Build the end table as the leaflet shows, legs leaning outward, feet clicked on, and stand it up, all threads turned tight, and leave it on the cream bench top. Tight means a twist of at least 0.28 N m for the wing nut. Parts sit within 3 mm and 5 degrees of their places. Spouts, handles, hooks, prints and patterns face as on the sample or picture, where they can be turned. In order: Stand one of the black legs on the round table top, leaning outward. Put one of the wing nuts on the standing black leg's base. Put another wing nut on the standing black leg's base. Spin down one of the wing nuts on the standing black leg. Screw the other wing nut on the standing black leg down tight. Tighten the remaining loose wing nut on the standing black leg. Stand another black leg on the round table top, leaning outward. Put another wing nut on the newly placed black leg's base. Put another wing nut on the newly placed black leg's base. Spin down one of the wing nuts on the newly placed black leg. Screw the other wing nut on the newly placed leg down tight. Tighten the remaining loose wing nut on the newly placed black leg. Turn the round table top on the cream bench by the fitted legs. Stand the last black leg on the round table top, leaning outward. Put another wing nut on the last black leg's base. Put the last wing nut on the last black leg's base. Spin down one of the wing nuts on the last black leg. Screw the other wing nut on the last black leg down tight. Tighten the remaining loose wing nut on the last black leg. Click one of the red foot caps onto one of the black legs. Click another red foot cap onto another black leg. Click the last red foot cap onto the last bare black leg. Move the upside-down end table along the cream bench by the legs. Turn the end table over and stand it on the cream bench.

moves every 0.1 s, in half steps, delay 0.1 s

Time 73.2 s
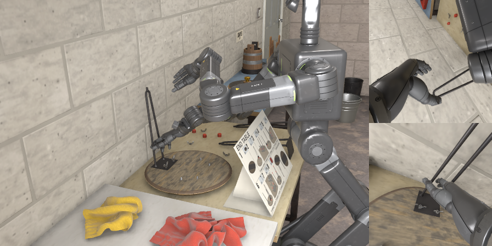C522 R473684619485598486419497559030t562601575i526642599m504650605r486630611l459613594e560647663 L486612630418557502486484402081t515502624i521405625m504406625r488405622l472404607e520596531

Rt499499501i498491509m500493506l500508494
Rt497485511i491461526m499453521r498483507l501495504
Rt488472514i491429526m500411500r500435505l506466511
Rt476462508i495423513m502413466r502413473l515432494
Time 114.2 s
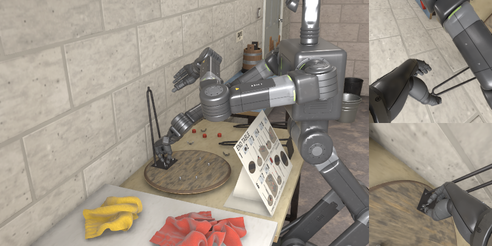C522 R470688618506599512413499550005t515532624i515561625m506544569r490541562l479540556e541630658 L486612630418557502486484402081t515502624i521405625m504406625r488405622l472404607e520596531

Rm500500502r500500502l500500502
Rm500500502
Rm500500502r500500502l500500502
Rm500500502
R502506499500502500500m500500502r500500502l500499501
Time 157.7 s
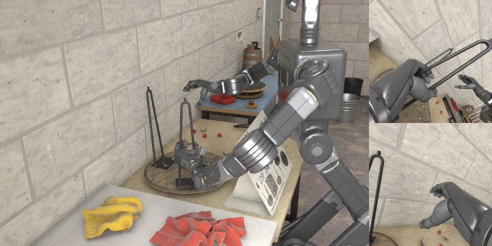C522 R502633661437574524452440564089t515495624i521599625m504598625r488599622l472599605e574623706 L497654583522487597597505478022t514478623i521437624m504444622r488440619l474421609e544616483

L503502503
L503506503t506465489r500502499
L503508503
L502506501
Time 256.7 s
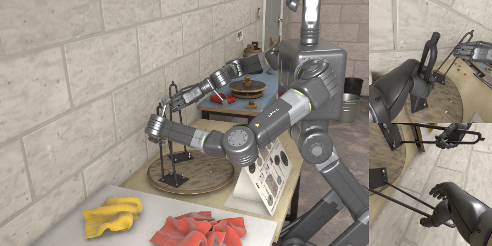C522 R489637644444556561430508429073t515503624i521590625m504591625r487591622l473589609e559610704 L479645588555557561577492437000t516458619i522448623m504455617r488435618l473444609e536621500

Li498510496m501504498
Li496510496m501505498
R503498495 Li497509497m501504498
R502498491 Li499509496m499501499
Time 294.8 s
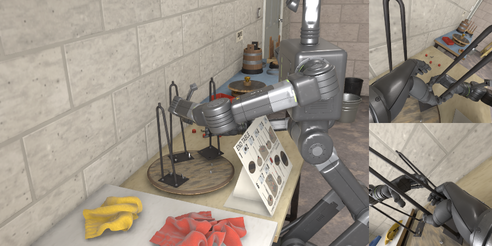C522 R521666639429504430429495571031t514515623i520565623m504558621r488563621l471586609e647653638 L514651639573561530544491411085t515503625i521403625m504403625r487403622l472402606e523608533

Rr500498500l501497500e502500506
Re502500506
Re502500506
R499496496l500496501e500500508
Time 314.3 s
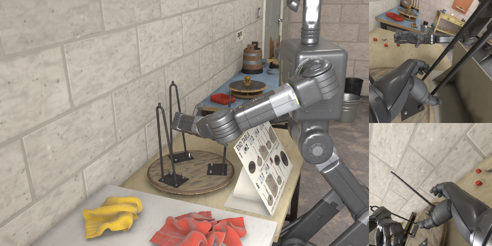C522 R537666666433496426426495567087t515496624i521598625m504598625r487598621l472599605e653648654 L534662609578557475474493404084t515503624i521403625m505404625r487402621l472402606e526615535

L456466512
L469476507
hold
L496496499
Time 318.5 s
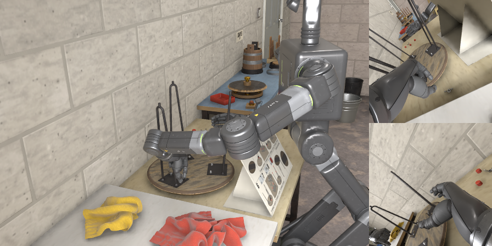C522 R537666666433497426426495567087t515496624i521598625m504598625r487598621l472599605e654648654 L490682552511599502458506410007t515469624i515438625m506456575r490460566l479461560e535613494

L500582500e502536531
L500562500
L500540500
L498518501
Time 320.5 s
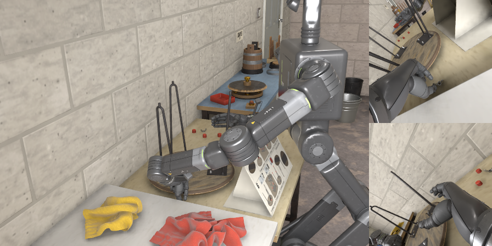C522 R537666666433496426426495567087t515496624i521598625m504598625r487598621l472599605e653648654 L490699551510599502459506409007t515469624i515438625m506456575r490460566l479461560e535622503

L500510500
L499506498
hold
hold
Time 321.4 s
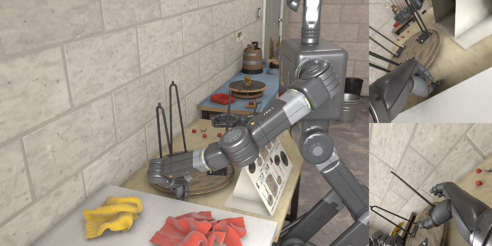C522 R537666666433496426426495567087t515496624i521598625m504598625r487598621l472599605e653648654 L490700551510599502459506409000t515464624i516441625m506456574r490460566l479461560e535622504

Lt500496500i500505500
Lt500495500i501506500
hold
Lt501497499i501503499l500500499
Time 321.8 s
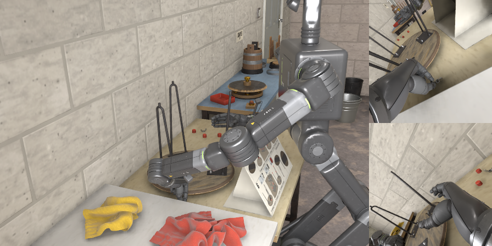C522 R537666666433496426426495567087t515496624i521598625m504598625r487598621l472599605e653648654 L490700551510599502459506409000t515460625i516444626m506456574r490460566l479461560e535622504

Lt501495498i501505498m500500497r500500497l500500497
Lt501493498i501506498
Lm500500497r500500497l501500497
Lt500493498i500507498m500500497r500499497l501499498
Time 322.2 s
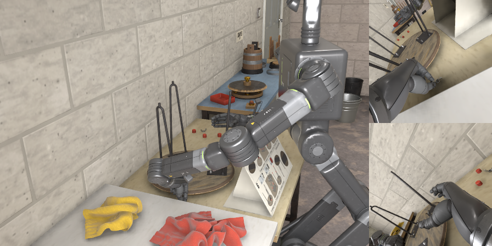C522 R537666666433496426426495567087t515496624i521598625m504598625r487598621l472599605e653648654 L490700551510599502459506409000t515459625i517445626m506456571r490460563l479461557e535622504

hold
Li501507498m500500497r500499498l500499499
hold
Le494492500
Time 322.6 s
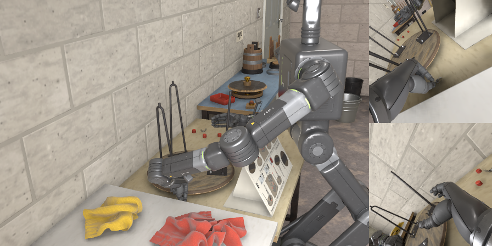C522 R537666666433496426426495567087t515496624i521598625m504598625r487598621l472599605e653648654 L490700551510599502459506409000t515459625i516445626m506456568r490459560l479459555e535622504

Le489480499
Le484472500
Le484470500
Le482470503
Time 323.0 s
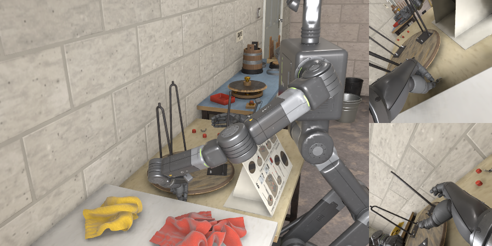C522 R537666666433496426426495567087t515496624i521598625m504598625r487598621l472599605e653648654 L490700551510599501459506409000t515459625i516445626m506456568r490459560l479459555e533618504

Le483472505
Le484472509
Le484472511
Le485474512
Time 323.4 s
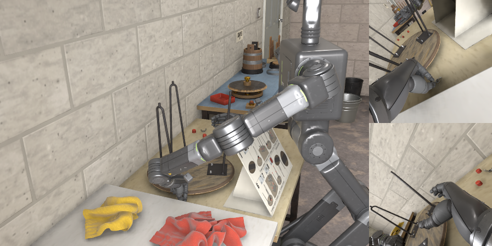C522 R537666666433496426426495567087t515496624i521598625m504598625r487598621l472599605e653648654 L490700551510599502459506409000t515459625i516445626m506456568r490459560l479459555e530612505

Le485476512
hold
hold
hold
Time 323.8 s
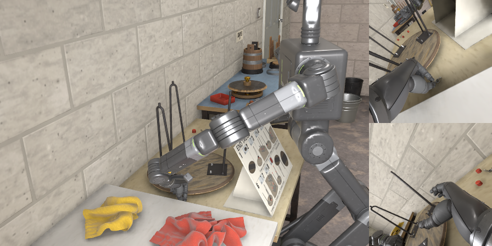C522 R537666666433496426426495567087t515496624i521598625m504598625r487598621l472599605e653648654 L490700551510599502459506409000t515459625i516445626m506456568r490459560l479459555e528609507

L501474498
L502448493e503472460
L503418481e511462435
L506406469e521458426
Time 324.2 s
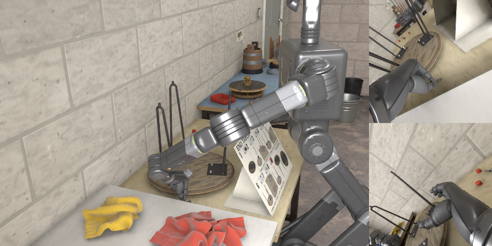C522 R537666666433496426426495567087t515496624i521598625m504598625r487598621l472599605e653648654 L490690549510599501459506409000t515459625i516445626m506456568r490459560l479459555e529605500

L509394456e523442423
L517394458e524434429
L529396486499502498500e520434445
L540406524e513444465
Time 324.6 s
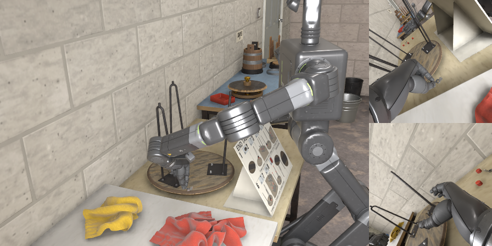C522 R537666666433496426426495567087t515496624i521598625m504598625r487598621l472599605e653648654 L494670544510599501458505409000t515459625i516445626m506456568r490459560l479459555e533593486

L545426566499504498500e500456492
L546448593e487470514
L545470610502504499500e476482534
L541478613502504499500e476488540
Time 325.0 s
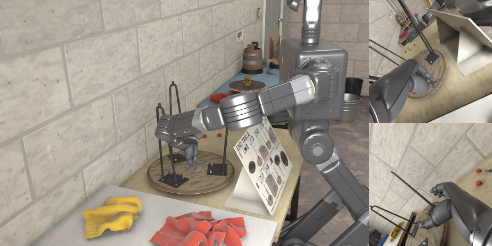C522 R537666666433496426426495567087t515496624i521598625m504598625r487598621l472599605e653648654 L502661558510599501456505410000t515459625i516445626m506456568r490459560l479459555e532586487

L541486613e472492549
L540490616500502500500t502494498e469494560
L540498616500504500500e466498572
L538504616e469502575
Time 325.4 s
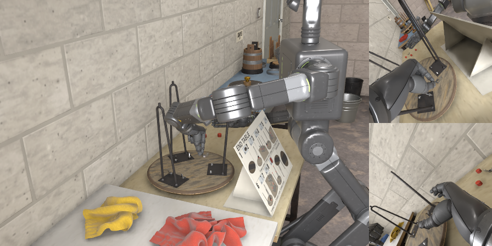C522 R537666666433496426426495567087t515496624i521598625m504598625r487598621l472599605e653648654 L511660583510599501454505411000t515459625i516445626m506456568r490459560l479459555e526584498

L536514617502502499500e471510583
L531522614502502499500e475518590
L526540609e480530595
L519556600e486542599
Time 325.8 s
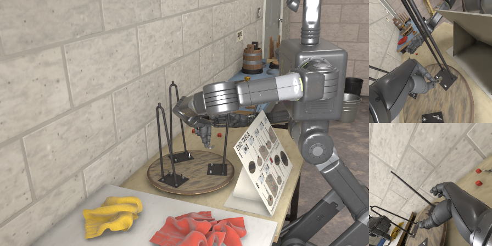C522 R537666666433496426426495567087t515496624i521598625m504598625r487598621l472599605e653648654 L517665605511599501453506412000t515459625i516445626m506456568r490459560l479459555e521588516

L513572592e495556595
L508580583e503564588
L504584561e511566572
L502580539e514562552
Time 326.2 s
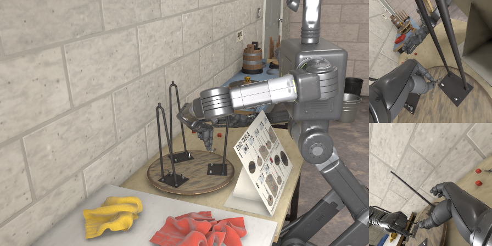C522 R537666666433496426426495567087t515496624i521598625m504598625r487598621l472599605e653648654 L519679619511599501453506412000t515459625i516445626m506456568r490459560l479459555e521599533

L500566516e515550531
L502550506e512538520
L500526500
hold
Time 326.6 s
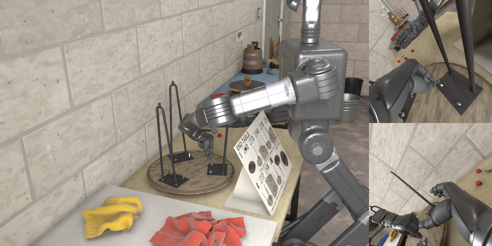C522 R537666666433496426426495567087t515496624i521598625m504598625r487598621l472599605e653648654 L519689621511599501453506412000t515459625i516445626m506456568r490459560l479459555e523607538

hold
hold
L497500497
L497504497502500501500
L496506495
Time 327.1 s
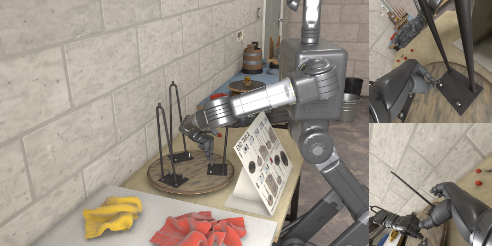C522 R537666666433496426426495567087t515496624i521598625m504598625r487598621l472599605e653648654 L519689621511599501453506412000t515459625i516445626m506456568r490459560l479459555e524607537

L496508495504500501500
L496506495
L496506495
L497504497
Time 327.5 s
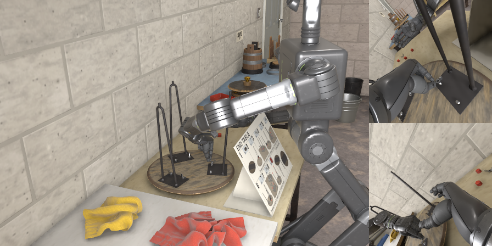C522 R537666666433496426426495567087t515496624i521598625m504598625r487598621l472599605e653648654 L518691620510599503453508412000t515459625i516445626m506456568r490459560l479459555e524609536

L498506499
hold
L499504498t500494498
L499504498
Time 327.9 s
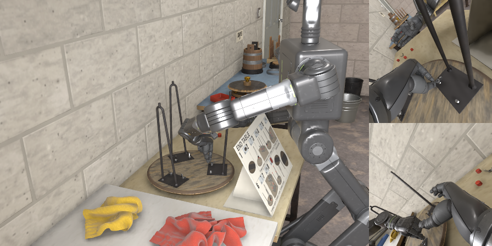C522 R537666666433496426426495567087t515496624i521598625m504598625r487598621l472599605e653648654 L518692620510599503453508412000t515459625i516445626m506456568r490459560l479459555e524610537

L499506498
L499506498
L499500498
hold
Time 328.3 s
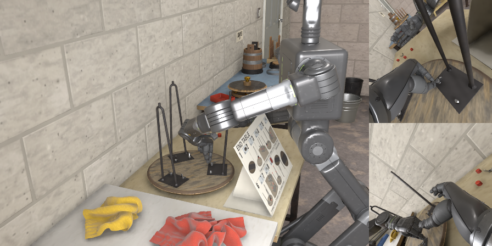C522 R537666666433496426426495567087t515496624i521598625m504598625r487598621l472599605e653648654 L518693620510599503453508412000t515459625i516446626m506456568r490459560l479459555e525610537

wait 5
L498500499
L496500501
L496502499
L497502497
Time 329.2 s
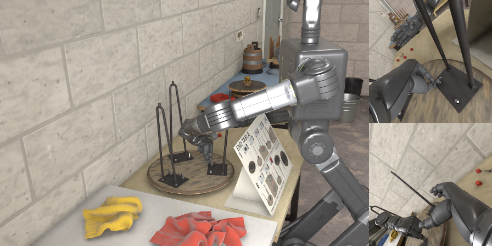C522 R537666666433496426426495567087t515496624i521598625m504598625r487598621l472599605e653648654 L518693620510599503453508412000t515460625i516446626m506456568r490459560l479459555e525610537

L499500496
L499500496
L501502496
L501502498
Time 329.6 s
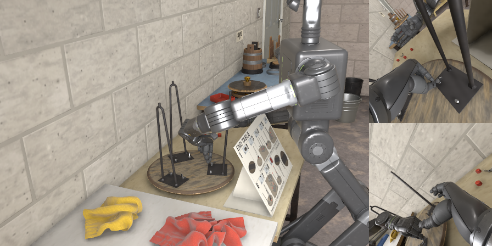C522 R537666666433496426426495567087t515496624i521598625m504598625r487598621l472599605e653648654 L518693620510599503453508412000t515459625i516445626m506456568r490459560l479459555e525610536

L502502499
hold
L501500502
L499502502
hold
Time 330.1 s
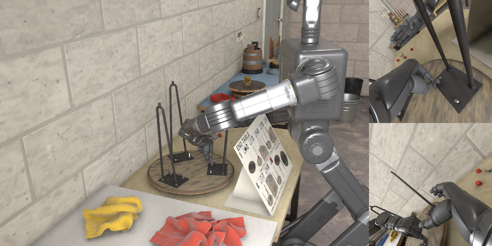C522 R537666666433496426426495567087t515496624i521598625m504598625r487598621l472599605e653648654 L518693620510599503453508412000t515460625i516446626m506456568r490459560l479459555e525610537

L498500501
L498500499
hold
L499502498
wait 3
Rt500499500i499502500m500493499r500498500
Rt500497500i497504500m500468490r500478498l501490504
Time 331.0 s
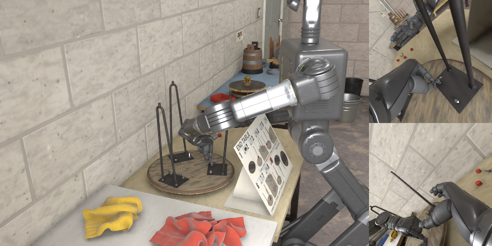C522 R537666666433496426426495567087t515495624i521599625m504596625r487598621l472599605e653648654 L518693620510599503453508412000t515460625i516446626m506456568r490459560l479459555e525610537

Rt500494499i496506499m501455473r501451480l504463502
Rt500494499i496505498m502460460r503448454l507443481
Rm502479462r503470451l505455457
Ri498502499m501493478l503481458
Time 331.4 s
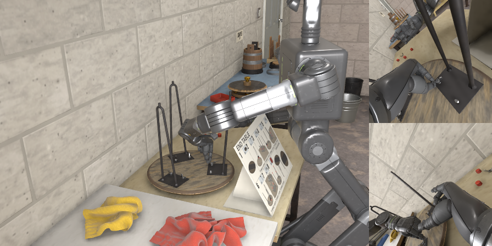C522 R537666666433496426426495567072t515489623i516603625m505547590r489542587l478546596e653648654 L518693620510599503453508412000t515460625i516446626m506456568r490459560l479459555e525610537

Rl500499478
Rm500499497r500500497l500502492
R499496502501498498500t500503501i500496501r500500498l500501495 Lt500496499i501504499
R494484516503492489500t500508501i500490501m500500499 Lt500499500i500501500
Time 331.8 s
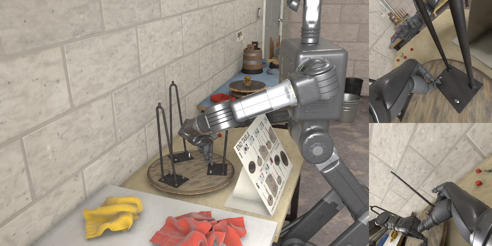C522 R537666666433497426426495567069t515489623i515602625m506543574r490540567l478539562e653648655 L518693620510599503453508412000t515460625i516446626m506456568r490459560l479459555e525610537

R489470534506484478500t500511501i500488500 L499500498t500501500i500499500
R481458553509476466500t500512500i500492499 Lt500501500
R477452567511472458500t500511500i500491500 L500498500t500502500i500498500
R475448575513472451500t500512500i500488500e464354707 L500486500t500503500
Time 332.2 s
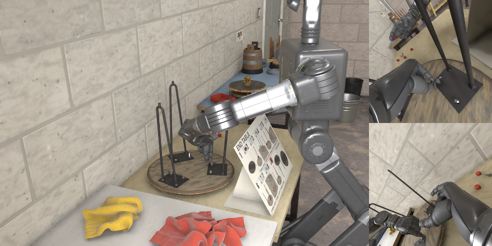C522 R535661673443510419419505558050t515502624i515589625m506544574r490540566l478539560e654635683 L518693620510599503453508412000t515461625i516444626m506456568r490459560l479459555e525610537

R471448576517474448500t500513500i500488500e443344679 L500472500t500506499i499494499m500500501r500500501l500500501
R469454577520478445500t500511500i500489500e429352642 L501456502500500500500t500508499i499493499m500501503r500500502l500500502
R469464577524484444500t500510500i500488500e421370607 L503450503498500499500t500506500m500501504
R471480576529494446500t500509500i500488500e429396573 L503462503t500502500i499497500m500501504r500500502l500500502
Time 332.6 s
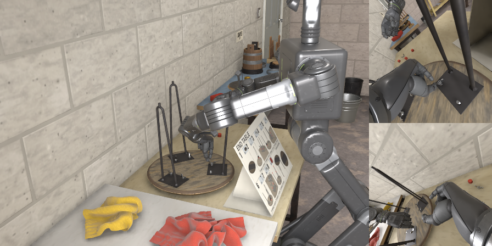C522 R531653690467539414417531546026t515518625i515572626m506544574r490540566l478539560e642607712 L518686621510599503453507412007t515469624i515438625m506457571r490459562l478459557e523605535

R473496576534504449500t500509500i500494500e435422551 Li500499500m500500502r500500502
R476514573539514454500t500510500i500495500e445450534 Lm500500502r500500502
R478530572543522461500t500505499i500492498e446474523 L499498498r500500502l500501501
R480546570548528470500t501518495i503478493m500500497r500500497l501500498e456496514
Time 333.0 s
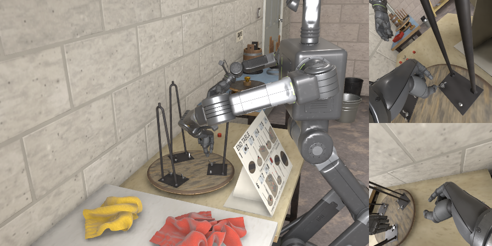C522 R526657705478567429432542560010t515528624i515563625m506544574r490540566l478539560e631595719 L519684621511599502453507412007t515469624i516437625m506457574r490459565l478460558e522604535

R482560569550532480500t500502500i500500501m500500501r500499500l501500500e463514508 Lr500501501
R485572566553536488500t501508498i501495499m500500499r500500499l500500499e469532502 Lr500501501l501500501
R486580562553536496500t499494502i498511503m500500502r500500501l500500501e472546497
R487584558552536500500i499507501e465552495 L499498498l501500501
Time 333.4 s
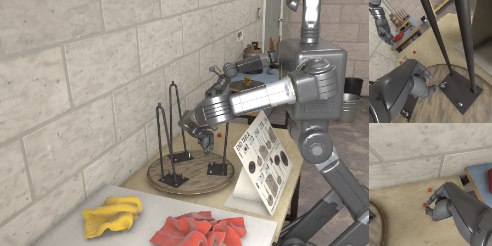C522 R523668718475586456449527581000t516537623i517554624m506544573r490540565l479539559e624600720 L518684621511599502453507412007t515469624i516437625m506457574r490460566l479460559e522604535

R489588551549534503500m500500501r500500501e464564489
R490584538538526504500
R493578521526516503500
R495564505513508501500
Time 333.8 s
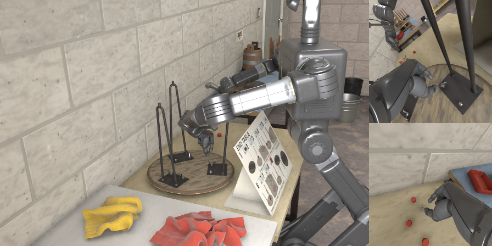C522 R521686730468594489467500594007t515531624i516562625m506544575r490540566l479539560e618613717 L518684621511599502453507412007t515469624i516437625m506457574r490460566l479460560e522604535

R499548498506504500500
R499524496
R501508496
hold
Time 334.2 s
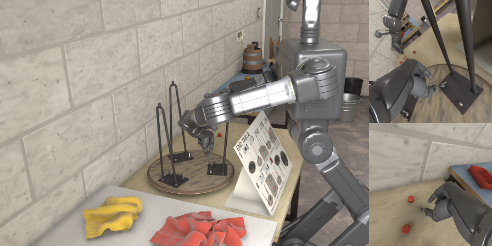C522 R520693730468594492468497595007t515531624i516562625m506544575r490540566l479539560e618620714 L518684621511599502453507412007t515469624i516437625m506457574r490460566l479460560e522604535

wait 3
R504498499 L501498498
R504496499
hold
hold
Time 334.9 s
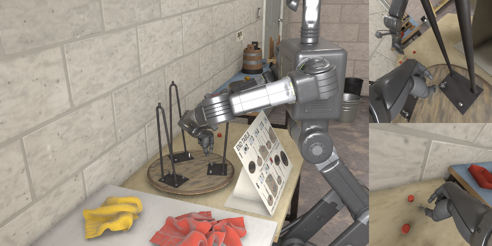C522 R521693730467594492468497595007t515531624i516562625m506544575r490540566l479539560e618620714 L518684621511599502453507412007t515469624i516437625m506457574r490460566l479460560e522604535

hold
R502506499
R502514499
R502524499
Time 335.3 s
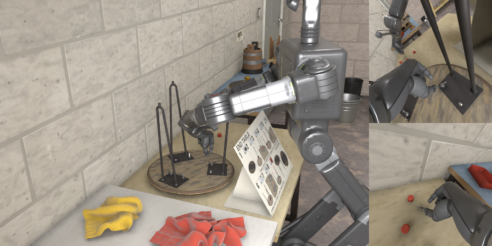C522 R521694730468594492468497595007t515531624i516562625m506544575r490540566l479539560e618621714 L518684621511599502453507412007t515469624i516437625m506457574r490460566l479460560e522604535

R500526500
R502526499e496514493
R500518500
R501514498
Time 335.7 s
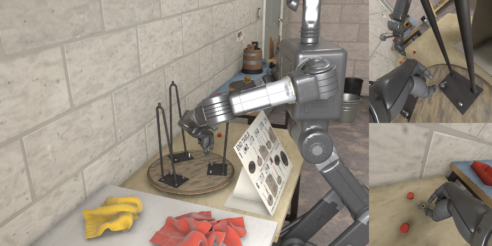C522 R521699730468594492468497595007t515531624i516562625m506544575r490540566l479539560e617623712 L518684621511599502453507412007t515469624i516437625m506457574r490460566l479460560e522604535

R501510498
hold
hold
hold
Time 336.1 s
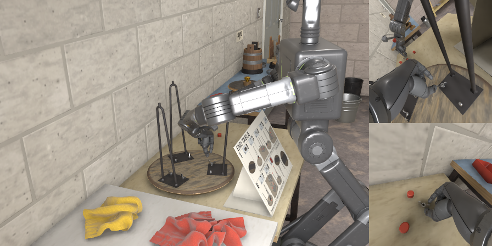C522 R521701730468594492468497595007t515531624i516562625m506544575r490540566l479539560e617625711 L518684621511599502453507412007t515469624i516437625m506457574r490460566l479460560e522604535

Rt500505500i500496500
hold
Rt500505500i500495500
Rt500504500i500495500
Rt500504500i500495500
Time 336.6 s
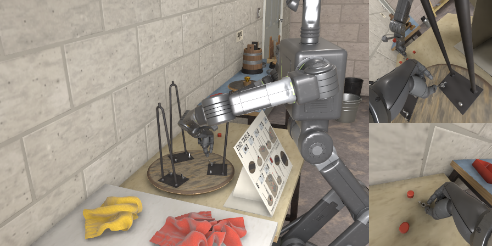C522 R521701730468594492468497595000t515537624i516557626m506544575r490540566l479539560e617625711 L518684621511599502453507412007t515469624i516437625m506457574r490460566l479460560e522604535

Rt500504500i500495500
Rt500504500i500495500
Rt501502499i501497499
Rt501504498i501495498m500500497r500501498l500500498
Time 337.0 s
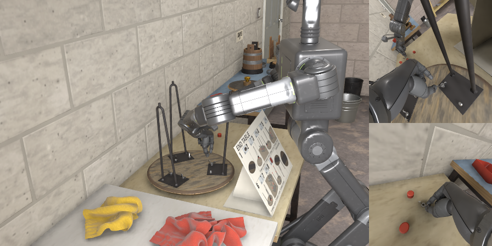C522 R521700730467594492468497595000t515538625i517552626m506544574r490540566l479539560e617625712 L518684621511599502453507412007t515469624i516437625m506457574r490460566l479460560e522604535

Rt501505498r500500497
Ri500499499m500500497r500500497l501500497
Rm500500497r500500497
Rm500500497l501501498
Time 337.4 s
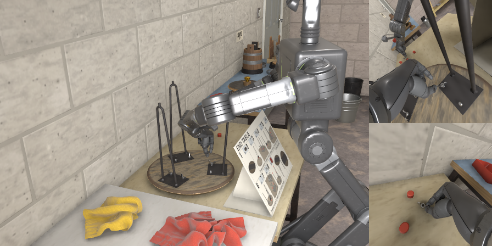C522 R521700730468594492468497595000t515537625i517551625m506544571r490540562l479539557e617625711 L518684621511599502453507412007t515469624i516437625m506457574r490460566l479460560e522604535

hold
Rm500500498r500501499l500501499
R499494498 L501496496
R498474494500498500500 L501482481
R498454484500494500500 L500466461
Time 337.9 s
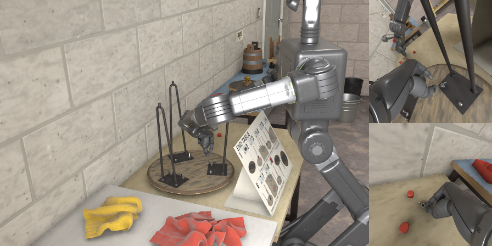C522 R521699730468594492468497595000t515537625i517551625m506544568r490541561l479540555e617624712 L519683620511599502453507412007t515469624i516437625m506457574r490460566l479460560e522603534

R496446454500480500500 L498446438
R493456423500468500500e504458522 L498436424e494446425
R489470399500456500500 L495426414e497438420
R486484390500452500500 L497424412
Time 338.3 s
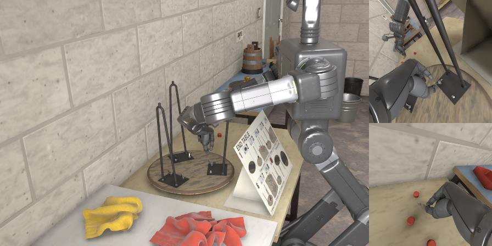C522 R520691718470594486452497587000t515537625i517551625m506544568r490541561l479540555e618616716 L518672607510599502453507412007t515469624i516437625m506457574r490460566l479460560e521594520

R485490384500450500500 L496422410
R485490384498450501500 L498420409
R485490384498448501500 L497422412e525448416
R487490383500446500500 L497424414e527448426
